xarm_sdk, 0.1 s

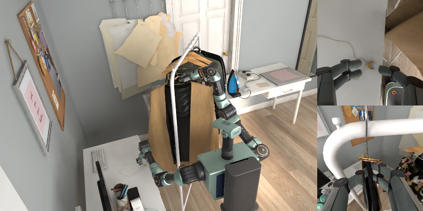R 547 85 771, 60 69 -41, 76 -65 1, 0, tips 0 -8 144, 12 8 147, -12 2 144. L 635 422 30, 21 6 -97, 1 -100 -6, 33, tips 0 26 129, 12 -25 131, -12 -24 131. Camera -905 594 1545, 83 -19 -53, -28 -95 -10
right.set_servo_cartesian([546.7, 84.6, 771.0, 178.8, -65.9, 50.6])
right.set_gripper_position(0)
right.move_thumb(0.0, -7.7, 143.7)
right.move_index(11.5, 8.0, 146.5)
right.move_middle(-11.5, 2.0, 143.9)
left.set_servo_cartesian([634.6, 422.2, 29.7, -176.3, -12.3, -0.3])
left.set_gripper_position(222)
left.move_thumb(0.0, 25.5, 129.4)
left.move_index(11.5, -24.7, 131.0)
left.move_middle(-11.5, -24.3, 130.7)

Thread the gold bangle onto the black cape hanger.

right.set_servo_cartesian([548.6, 89.5, 761.0, 179.1, -65.7, 50.5])
right.move_thumb(0.0, 12.5, 131.6)
right.move_index(11.5, -10.8, 136.9)
right.move_middle(-11.5, -10.5, 137.3)
left.set_servo_cartesian([634.5, 422.6, 30.0, -176.3, -12.4, -0.3])
left.set_gripper_position(224)
left.move_thumb(0.0, 25.3, 129.5)
left.move_index(11.5, -24.9, 130.9)
left.move_middle(-11.5, -24.3, 130.6)
